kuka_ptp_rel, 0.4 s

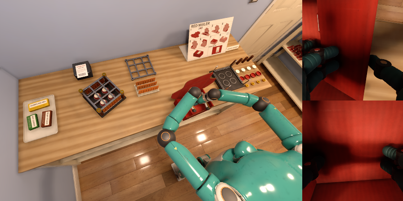R joints 73 31 -61 85 62 -86 -29, 521 -42 20, 19 4 -98, -7 100 3, 82, tips 0 -50 145, 12 50 146, -12 49 147. L joints 76 37 -57 85 75 -96 -26, 504 93 72, 1 -2 -100, -8 100 -2, 39, tips 0 29 145, 12 -28 146, -12 -27 146. Torso joints 482. Base. Camera 275 500 974, 35 -21 -91, -34 -94 8

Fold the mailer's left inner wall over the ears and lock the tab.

R: PTP_REL {A1 -0.02, A2 0.08, A3 0.04, A4 0.02, A5 0.03, A6 0.04, A7 -0.07}
R: GRIP(80.3)
R: SET_thumb({thumb_x 0.0, thumb_y 0.1, thumb_z 1.1})
R: SET_index({index_x 0.0, index_y -1.6, index_z 0.7})
L: PTP_REL {A1 -1.20, A2 -0.06, A3 -0.72, A4 -0.12, A5 -1.31, A6 1.03, A7 -0.43}
L: GRIP(15.6)
L: SET_thumb({thumb_x 0.0, thumb_y -9.8, thumb_z -2.2})
L: SET_index({index_x 0.0, index_y 8.1, index_z -1.2})
L: SET_middle({middle_x 0.0, middle_y 8.8, middle_z -1.2})
